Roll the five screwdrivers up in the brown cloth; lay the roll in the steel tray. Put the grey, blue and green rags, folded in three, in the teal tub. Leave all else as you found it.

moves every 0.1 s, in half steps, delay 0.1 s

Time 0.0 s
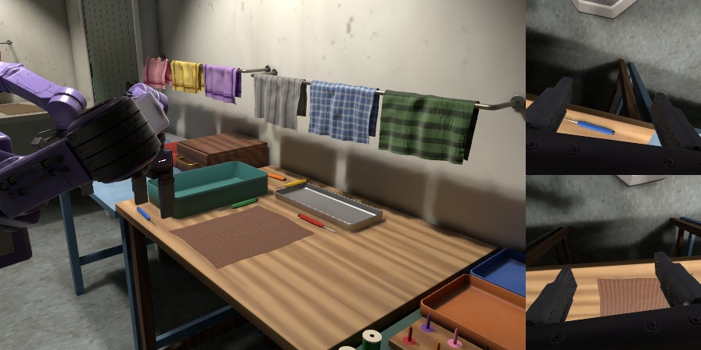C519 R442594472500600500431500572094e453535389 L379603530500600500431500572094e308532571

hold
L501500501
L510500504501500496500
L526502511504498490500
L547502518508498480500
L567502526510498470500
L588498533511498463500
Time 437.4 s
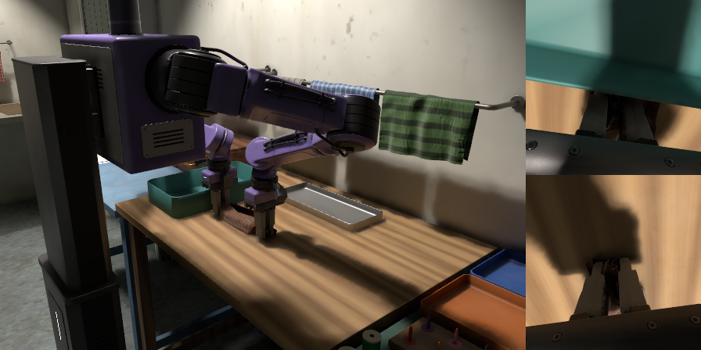C519 R501634521500600500421500439018e542545455 L469633559500600500580500560019e404559609

R500500500500500500491
hold
R500500500499500499508
hold
hold
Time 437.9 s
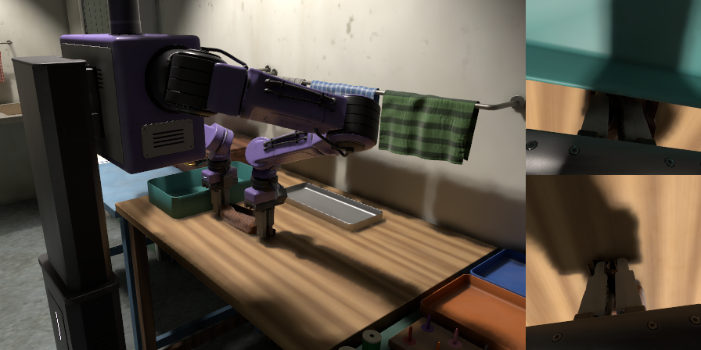C519 R501634521500600500421500439017e542545455 L469633559500600500580500560016e404559609

hold
hold
hold
hold
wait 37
R500500500500500500497 L500500500500500500497
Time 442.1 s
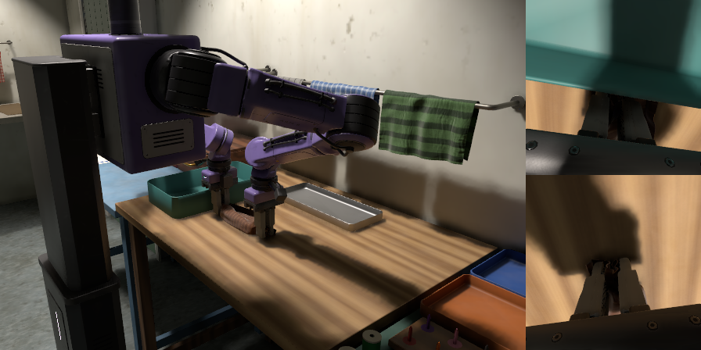C519 R501634521500600499421500439017e542545456 L469633559500600500580500560016e404559609

R500500500500500500496 L500500500500500500508
hold
L500500500500500500508
hold
hold
hold
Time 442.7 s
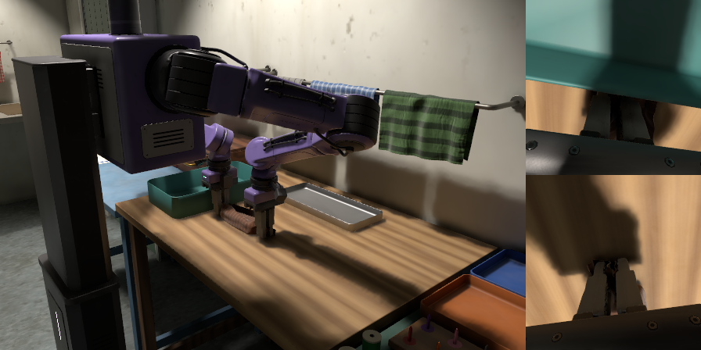C519 R501634521500600500421500439013e542545456 L469633559500600500580500560014e404559609

hold
hold
hold
hold
hold
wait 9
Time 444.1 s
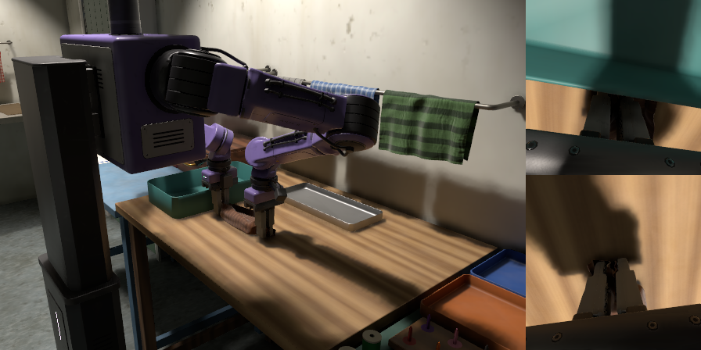C519 R501634521500600500421500439013e542545456 L469633559500600500580500560014e404559609

hold
hold
hold
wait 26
R500500500500500500497
R500500500500500500508
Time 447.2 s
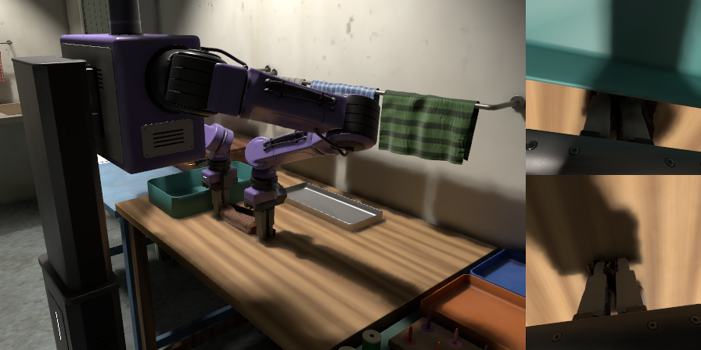C519 R501634521500600500421500439013e542545456 L469633559500600500580500560014e404559609

hold
R500500500500500500508
hold
hold
hold
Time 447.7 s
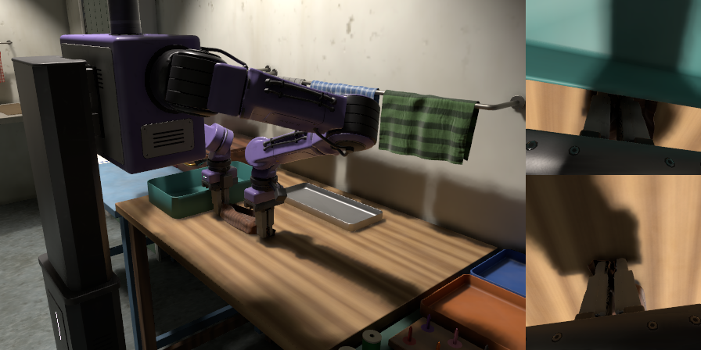C519 R501634521500600500421500439011e542545456 L469633559500600500580500560014e404559609

hold
hold
hold
hold
hold
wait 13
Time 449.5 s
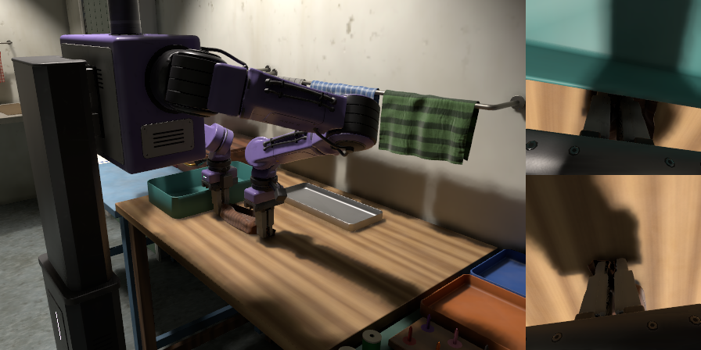C519 R501634521500600500421500439011e542545456 L469633559500600500580500560014e404559609

hold
hold
hold
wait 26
R501494499 L501496501
R503488500 L501490501
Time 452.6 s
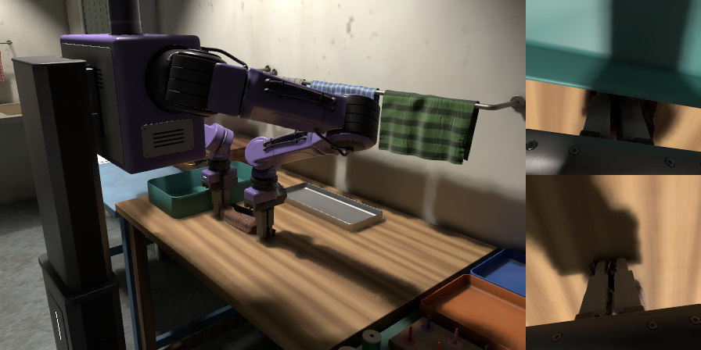C519 R501634521500600500421500439011e542545456 L469633559500600500580500560014e404559609

R503484503 L504484501e500500500
R503482503 L506482503
R503480503 L506480503501500501508
R504480501 L507480504
R504480501 L510478504
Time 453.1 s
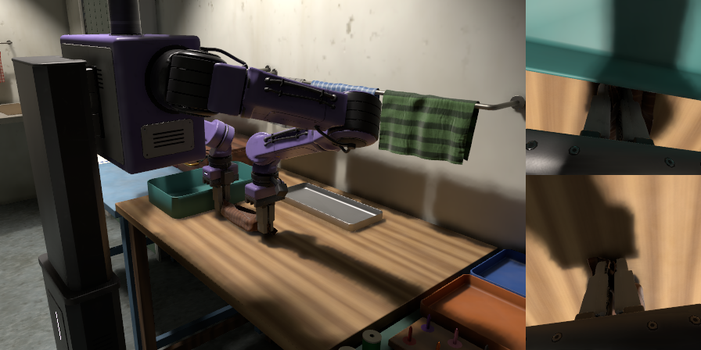C519 R501630521500600500421500439011e542543456 L470630559500600500580500560012e404558609

R506480503 L510478504
R507478504e504492490 L511478506
R509478503 L510480504
L507486504
R503492500
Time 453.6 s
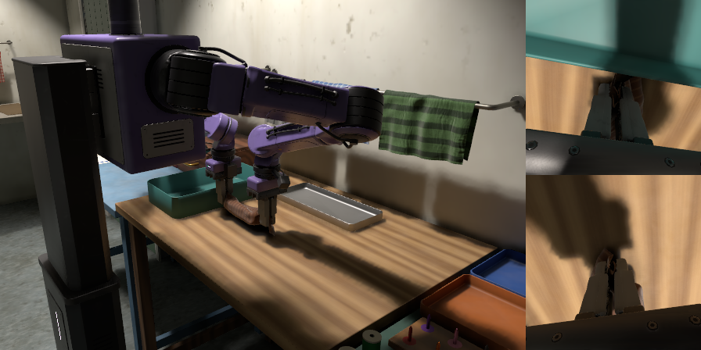C519 R503626522500600500421500439011e543541454 L472625561500600500580500560012e406556610

hold
hold
hold
R521496504 L521496504
R541492510501500499500 L541492510e525504494
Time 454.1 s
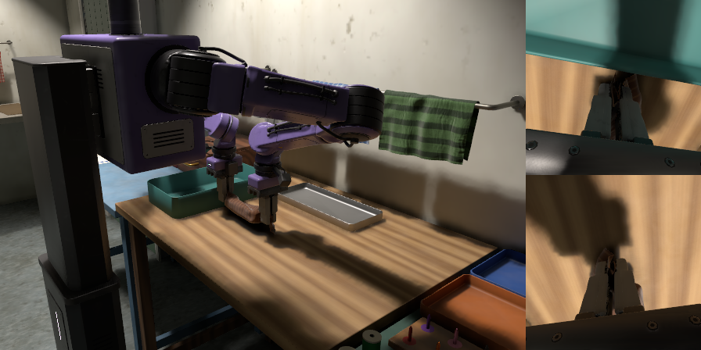C519 R503625522500600499421500439011e543540454 L473624561500600500580500560012e406555610

R558490512 L558490512500500497500
R561492512 L561492512
R559492514501500499500 L559492514
R558494515e501498487 L558492515501500499500
R557494517503500497500e501502490 L558494518503500497500e538504487
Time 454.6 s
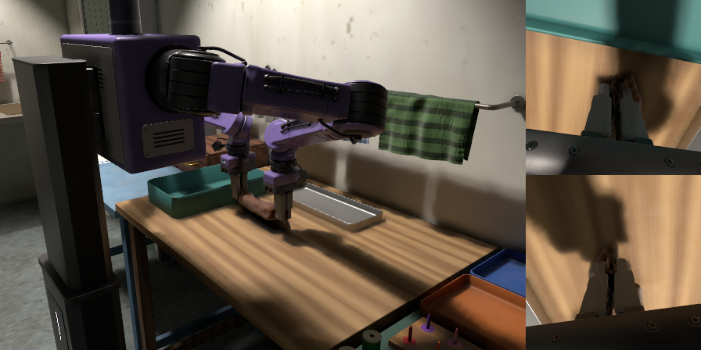C519 R514623524501600500421501439010e544538452 L484623563501600500580499560012e414556608

R557498517e501502493 L558498518e537506486
R560500517503500497508e500500497 L560498519503500497500e535506484
R562500519504500496500 L560500519503500494500
R561500521504500496500 L561500521504500493500
R560500519504500493500 L560500519504500493500
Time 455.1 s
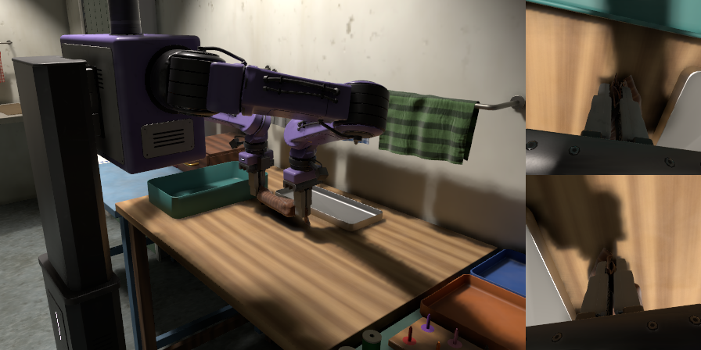C519 R528623528503600502421503439010e544538450 L497622567502600502580497560012e422556605

R558500521e500504506 L558500521e534502483
R554502522504500493500 L555502524504500496500e532504481
R551502525 L552502524506500494500e528504483
R547500527506500494500 L548500525504500493508e525500486
R544500527506500494500 L545500525504500493500e521500487
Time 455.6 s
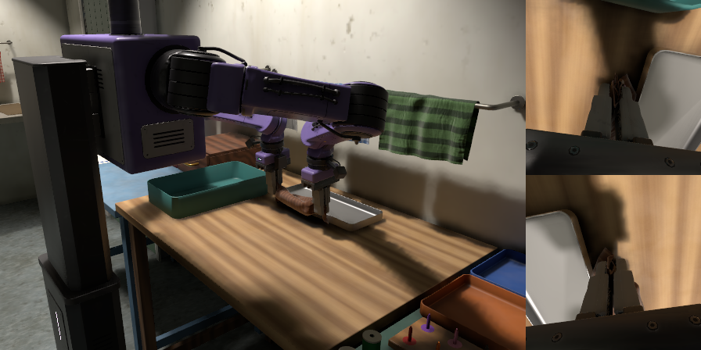C519 R541623533507600505421508439010e544538452 L510623572506600505580492560012e430557601

R541500524506500494500 L541500527504500493500e520500489
R540502525504500493500 L540502525506500494500e518500487
R540502525506500494500 L540502525506500494500
R537502525506500494500 L538502524504500493500
R537500525506500494500 L537502525504500493500
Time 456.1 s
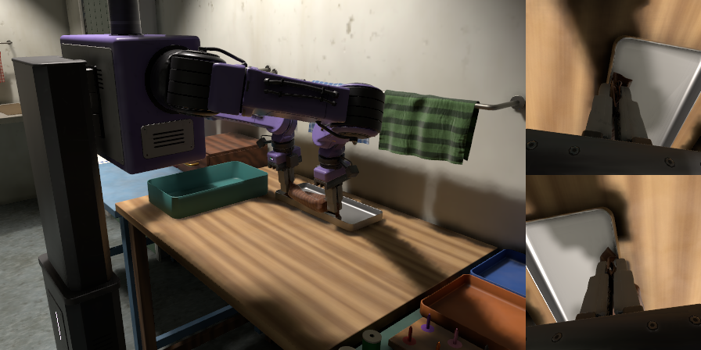C519 R550624539511599508421514440010e543540456 L520623578510599508579487560011e435556598

R536500524504500493500 L534502525504500493500
R533500521504500493500 L531500522506500494500
R521502515 L521500515504500496500
hold
hold
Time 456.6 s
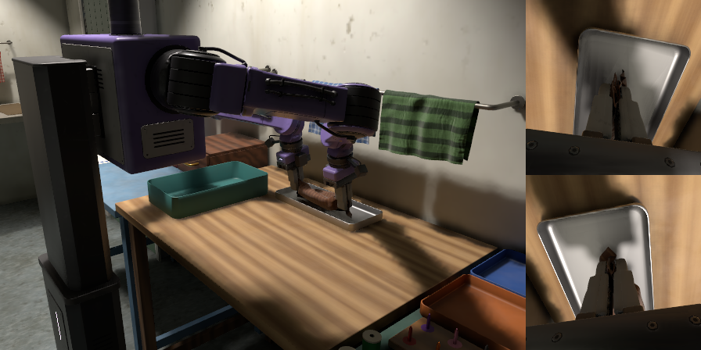C519 R558624544515598511422519440009e542540460 L528624583515598512578481559011e439555596

hold
hold
hold
hold
R503506503503500497500 L503506503503500497500e497510497
R506512506504500496500 L506514506503500494500
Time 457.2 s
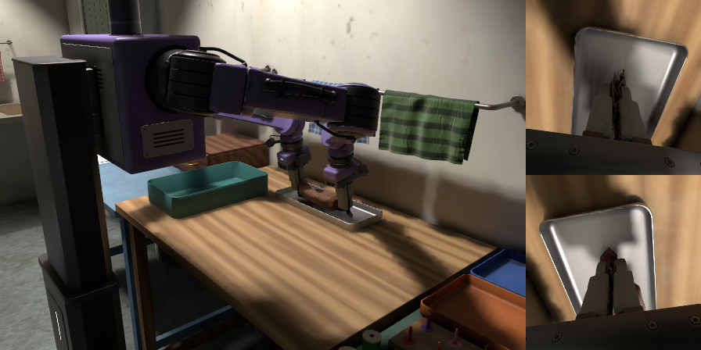C519 R558624544515598511422519440009e542540460 L528624583515598512578481559011e439555596

R511516508507500493500 L511516508504500493500
R514512511506500491500 L514514511506500491500
R516510513507500490500e497510503 L516510513508500491500
R517508514507500490500e496514504 L517508514508500491500
R517506514508500491500 L518506513507500490500
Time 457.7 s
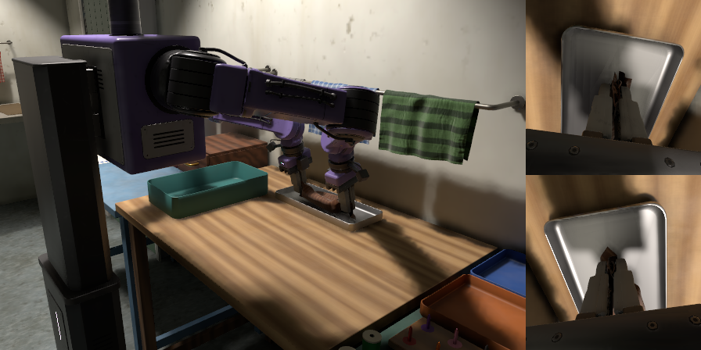C519 R561627546520597515423525441009e542542460 L530627585520597515577475558011e439557595

R517506514507500493500 L518506513506500491508
R517508511506500491500 L517506511506500491500
R514508511506500491500 L516508513506500491500
R513508510506500491500 L513508510507500490500
R510510510507500493500 L509510508506500491508e496512496
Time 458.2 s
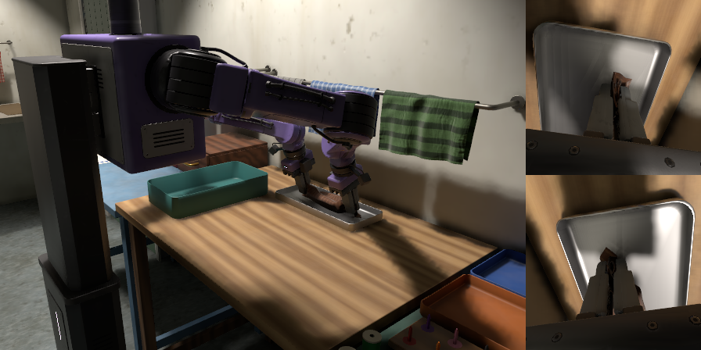C519 R565629549527594520425533443009e541544461 L534628588526594520575467557009e440557593

R509510506507500493500 L507510507507500493500
R506510506506500494500 L506510506
L503508503503500497500
R501504501
L500502500
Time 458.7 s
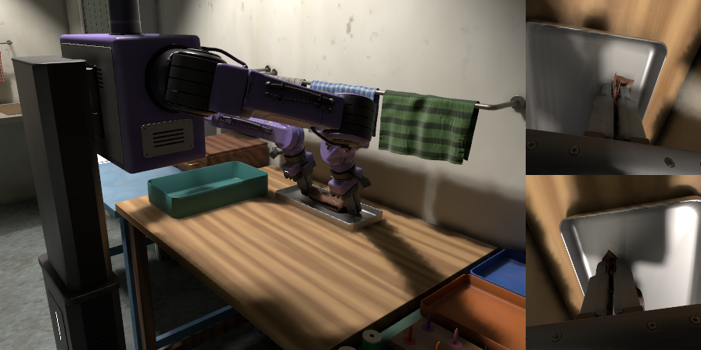C519 R566631550531592524427539444009e541545462 L536631589531592524573461556008e440559593

hold
hold
R500500500500500500521 L500500500500500500522
hold
hold
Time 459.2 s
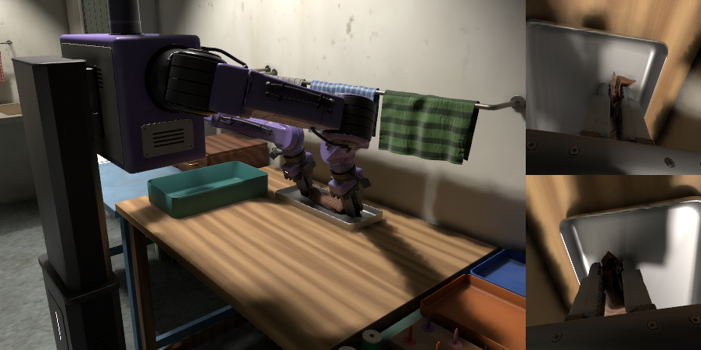C519 R566631550531592524427539444030e541545462 L536631589531592524573461556028e439559593

hold
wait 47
R497492497 L499494499
R496486496500500500503 L496486499500500500503
R494476494 L493476496
R491472494 L490472493
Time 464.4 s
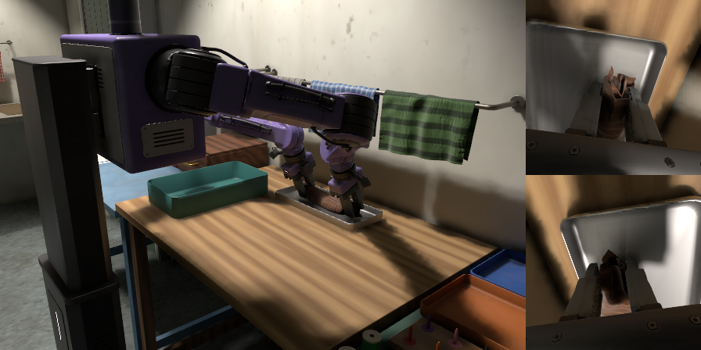C519 R566630550531592524427539444033e541544460 L536629589531592524573461556033e439558594

R490468493e507486484 L490468490
R487466490e507488479 L487464490
R484460487501500499500e508482477 L486458489501500499500
R483452486e508480474 L482454485
R477448483 L477448483501500499500
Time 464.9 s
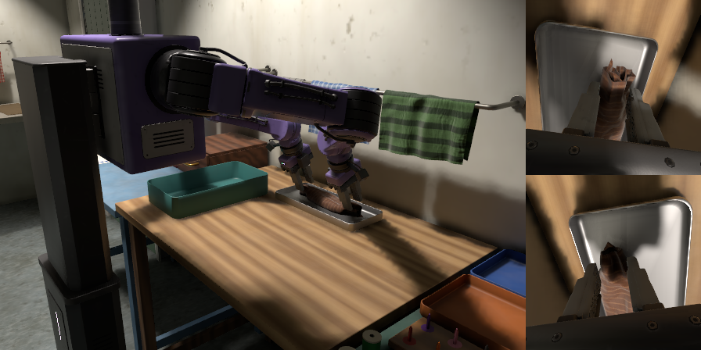C519 R564623548531592524427540444033e543541457 L533622588531592524573461556033e437556597

R477448483500500497500 L477448483501500499500
R484462487 L484462490e487492513
hold
L499498499
hold
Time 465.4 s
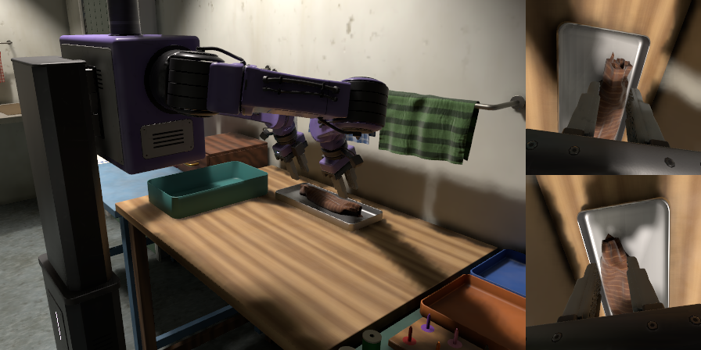C519 R560613545533591525428541444033e544536452 L529613585533591525573459555033e434554600

hold
R487476490501504499505 L484474485500506497505
R476450479501510496509 L469448469501510496509
R469430472503514494500e505472472 L460428461503514494500e468478527
R467426471503514494504e504472473 L462424462503514494504e470480524
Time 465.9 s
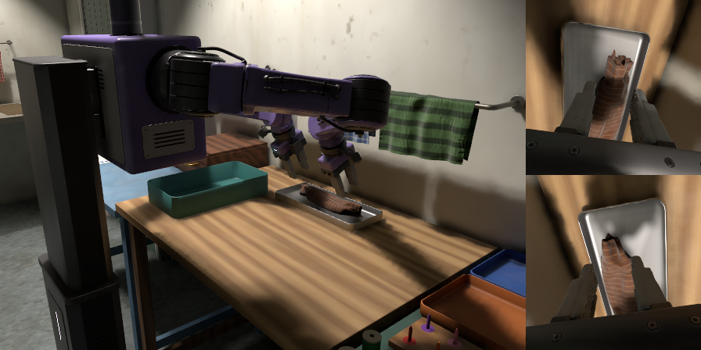C519 R558610544534591524427542446042e544534451 L528610582534591524574458553042e432552602

R470426473503514494500e503470477 L470424468503514494500e476478521
R474428475501514493504e501468482 L477424472503516494504e482476519
R476428476501516493500 L487422476503516494500
R479426476501516493503 L494422483501516493503
R479424476501516493500 L503420486501516493500e497470511
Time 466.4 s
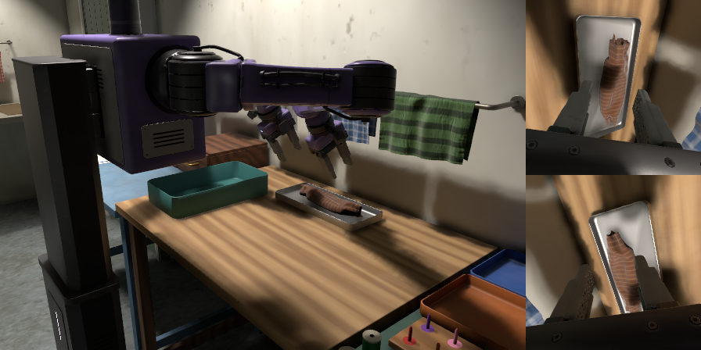C519 R552594538541588522424547456050e545527445 L521592575541588522577453543050e426547607

R479422476501516493503 L510418490503516491504e500472508
R479422476501518493500 L517414491504518493500e506472506
R481420476501518493503 L521414493503518491503e509470503
R481420476501518493500 L523414494503518491500e509470503
R483418477503518491503 L524414496503518491503e510472501
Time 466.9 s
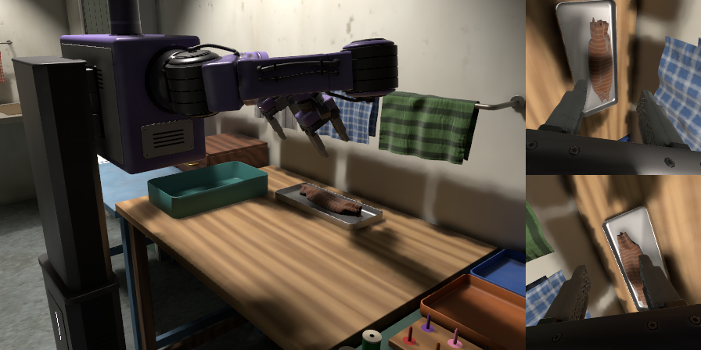C519 R547576532549586518421552467059e545518443 L523574573549585517579448531060e427540609

R484418479503518491500 L525416497503518491500e511470500
R489420480503518491503 L528418497504518493500e513474498
R493422484501518493500 L528424500504518493500e514474497
R497424486501518493500 L528426500503516491504e517480494
R501426490501516493500 L531432503501516493500
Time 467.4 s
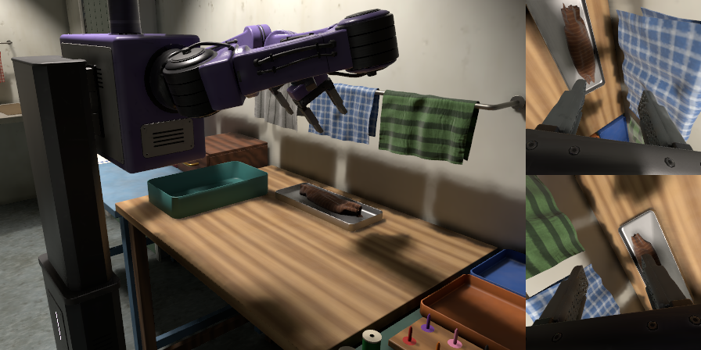C519 R544558528556582513421557479065e543507443 L529555572557582512579442519063e430534609

R504428493501516493503 L533434507501514493500
R503430494503516494500e484458507 L535438510503514494500
R503432494503516494500 L537440511501514493503
R504432496504516493500 L540442514501514493500
R506438494503514491500 L540448514501512493500e527488484
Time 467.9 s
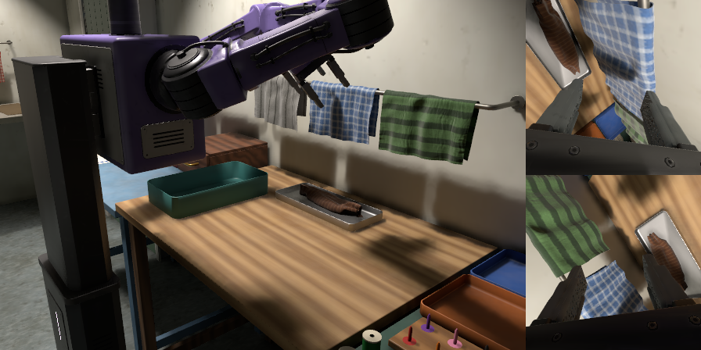C519 R544540526562578506422562491068e538495444 L537539573562578505578438508070e435528606

R504458496500510494500 L528466511501508496500
R500480497 L514484506
R500494500500502500500
hold
hold
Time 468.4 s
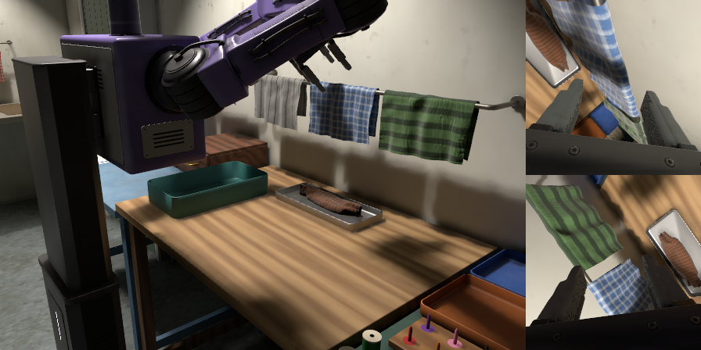C519 R545533525564577503424564496068e536491444 L542533575564577503577436504070e438527605

B500500501
B500500507
B500500519
L499500501 B500500533
L496500504 B500500546
R497500506 B500500557
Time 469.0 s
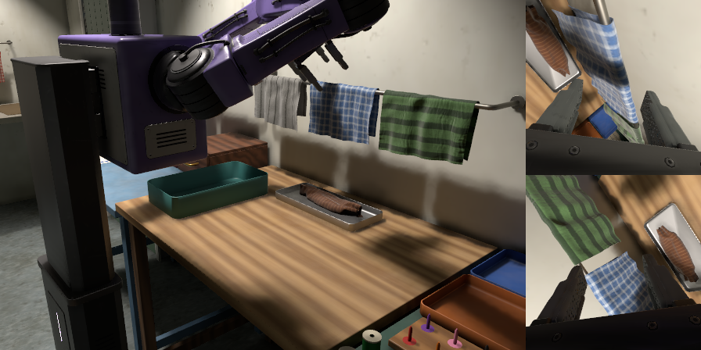C519 R543534531564577506424564492068e538491450 L538533581564577506577436507070e431527605

R496500504 B500500566
B500500572
R497498500 L497498500 B500500575
B500500576
B500500574
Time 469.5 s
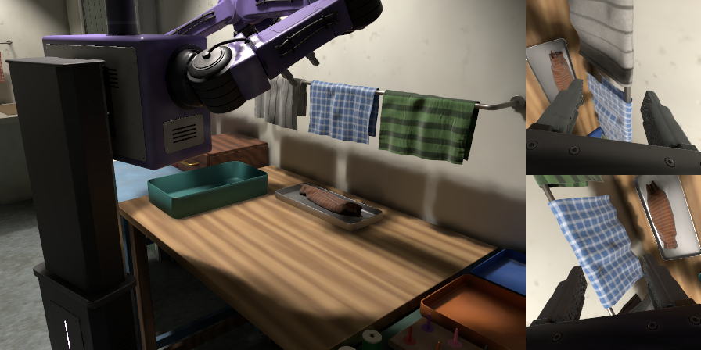C519 R527534560560577522428564474068e543491480 L510533607560577522572436526070e402527605

B500500570
L500500500 B500500563
R501500499 B500500553
B500500542
L504500499 B500500530
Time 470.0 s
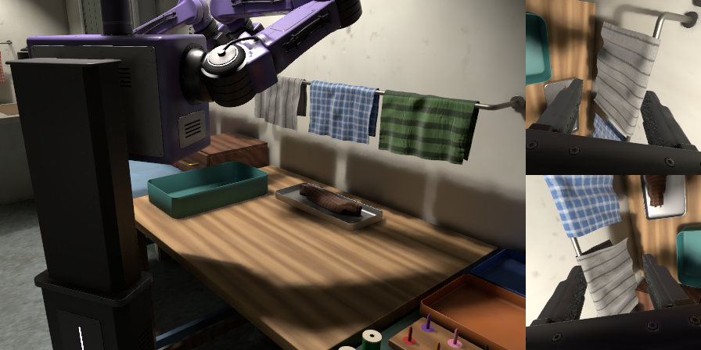C519 R505533584553577536437564457068e541491510 L477533625553577536564436543070e373527596

R504500499 L506500497 B500500516
R506500497
hold
R503500497
hold
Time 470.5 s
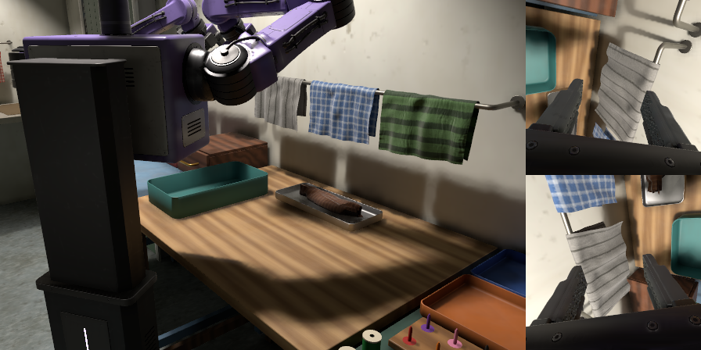C519 R500533588551577539439564453068e539491517 L470533628551577539561436547070e367527593

hold
hold
hold
hold
R524508515501500499508 L526508517501500499506
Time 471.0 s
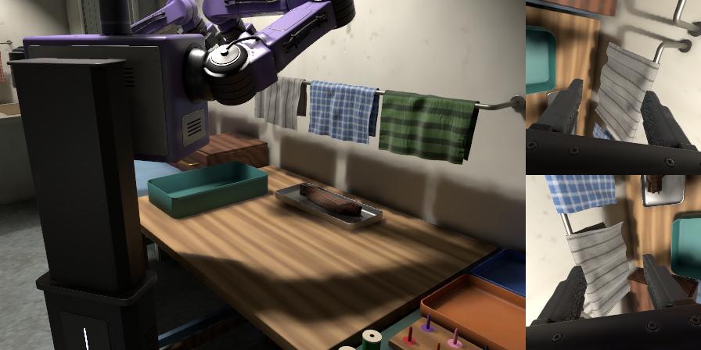C519 R500533588551577539439564453068e539491517 L470533628551577539561436546070e367527593

R547516532504500496514 L548516534504500496512
R563524545506500494500 L564522543506500494500
R565524545506500494507 L565524545506500494507e555514495
R560524542506500494500e518540501 L560524542504500493500e551518494
R550524535504500493503e516538501 L551524536506500491503e544518493
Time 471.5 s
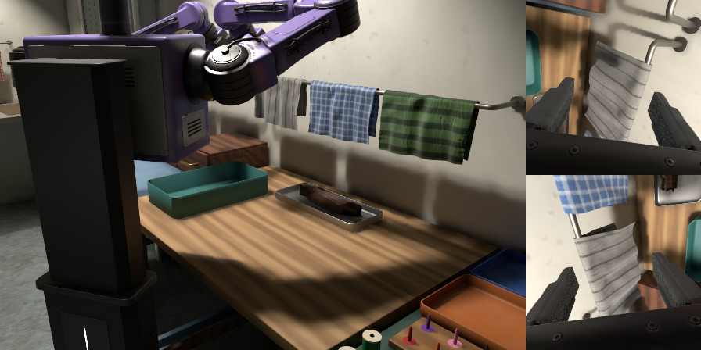C519 R510537595553574541441567455089e543497516 L479537635553575540559433545089e375528593

R543524531504500493500e513534501 L541524532e538514493
R537524528e510528501 L538526529504500496500
R534526525e510526501 L536526527503500497500
R531526522 L533528524
R526528520 L527528521
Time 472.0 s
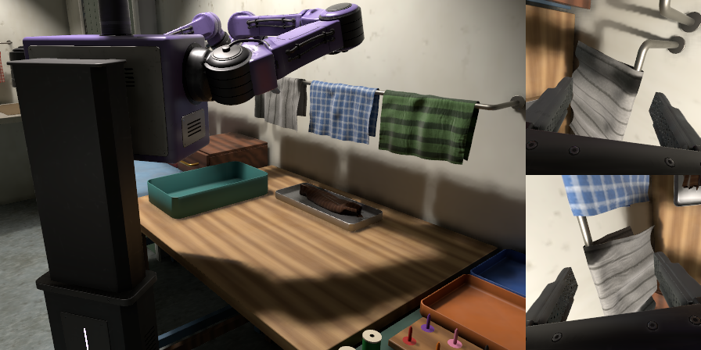C519 R520542602556571542444570457092e545504517 L489542642556571542557430543092e384531591

R520526517 L521528515
R511518511 L511518511
hold
hold
hold
